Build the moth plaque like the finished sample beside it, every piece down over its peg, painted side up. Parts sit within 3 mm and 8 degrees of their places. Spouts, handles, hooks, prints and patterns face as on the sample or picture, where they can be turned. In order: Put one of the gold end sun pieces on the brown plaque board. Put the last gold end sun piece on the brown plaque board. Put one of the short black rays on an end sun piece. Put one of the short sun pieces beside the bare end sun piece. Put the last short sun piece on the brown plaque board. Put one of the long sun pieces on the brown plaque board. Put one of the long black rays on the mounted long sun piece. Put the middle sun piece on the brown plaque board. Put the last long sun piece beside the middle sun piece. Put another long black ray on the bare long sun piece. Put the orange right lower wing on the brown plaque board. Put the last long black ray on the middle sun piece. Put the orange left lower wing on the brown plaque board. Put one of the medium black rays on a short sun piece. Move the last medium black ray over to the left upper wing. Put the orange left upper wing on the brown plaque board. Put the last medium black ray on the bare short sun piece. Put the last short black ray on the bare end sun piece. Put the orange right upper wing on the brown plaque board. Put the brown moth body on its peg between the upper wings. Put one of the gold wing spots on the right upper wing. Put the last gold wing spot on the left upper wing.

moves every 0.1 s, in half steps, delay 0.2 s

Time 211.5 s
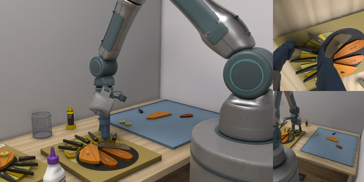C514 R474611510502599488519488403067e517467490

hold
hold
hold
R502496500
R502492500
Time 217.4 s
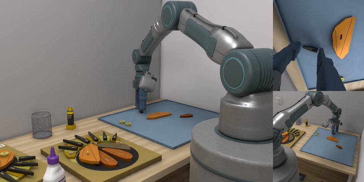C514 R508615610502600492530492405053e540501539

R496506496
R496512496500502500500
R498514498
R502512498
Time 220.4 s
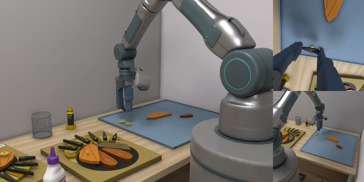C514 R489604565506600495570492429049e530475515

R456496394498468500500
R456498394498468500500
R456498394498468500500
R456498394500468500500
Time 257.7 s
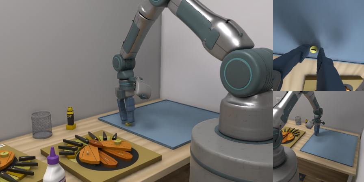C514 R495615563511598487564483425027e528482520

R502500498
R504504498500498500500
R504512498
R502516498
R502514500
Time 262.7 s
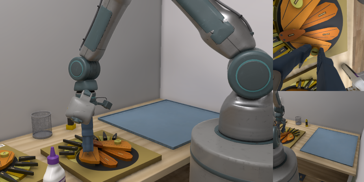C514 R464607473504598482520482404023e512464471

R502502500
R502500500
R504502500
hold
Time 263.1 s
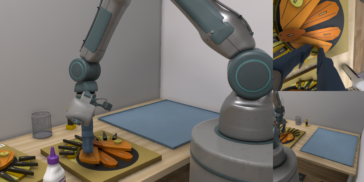C514 R464608474504598482520482404023e512464471

R502502498
R502502498
R502504498
R504504500
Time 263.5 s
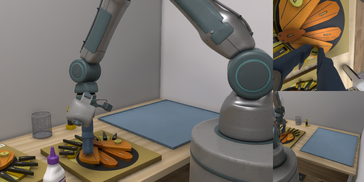C514 R464609473503598482520482404023e511465471

R504504500
hold
hold
hold
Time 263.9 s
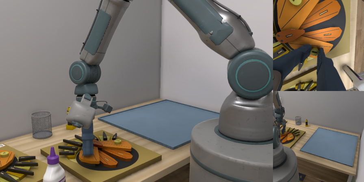C514 R464610473503598482520482404023e511465471

R502498500500502500510
R502498500500502500503
hold
hold
hold
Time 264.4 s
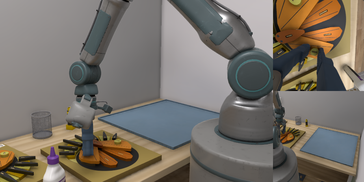C514 R464610473503598482519482403033e511465471

hold
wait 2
R502494500
R504490498
R504476498
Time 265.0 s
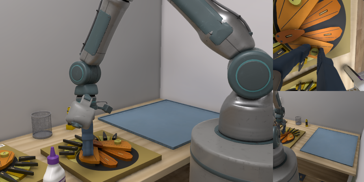C514 R464610473503598482519482403026e511465471

R504456500
R501432506500500500512
R500416518
R497408530500500500540
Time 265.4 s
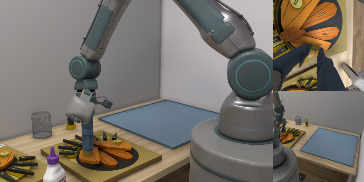C514 R464600474503598482519482403027e515461470

R494406543
R492406549500498500532
R491406553
R493412553
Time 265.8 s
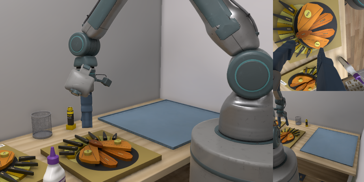C514 R462584482503598482519482404080e525454471

R492424549
R496442539
R496466526
R499482514
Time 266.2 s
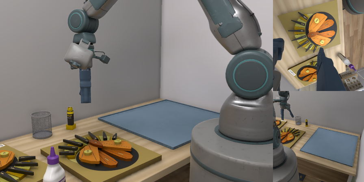C514 R460568492503598482520482404090e531451473

hold
hold
hold
hold
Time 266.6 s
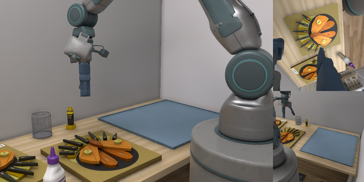C514 R460567493503598482520482404090e531451473

hold
hold
hold
hold
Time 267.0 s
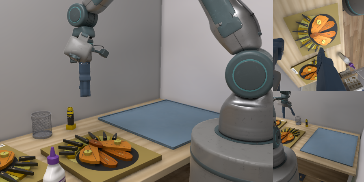C514 R460567493503598482520482404090e531451473

hold
hold
hold
hold
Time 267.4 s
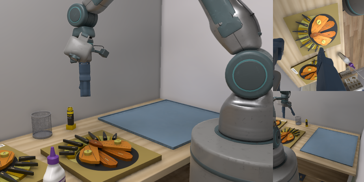C514 R460567493503598482520482404090e531451473

done
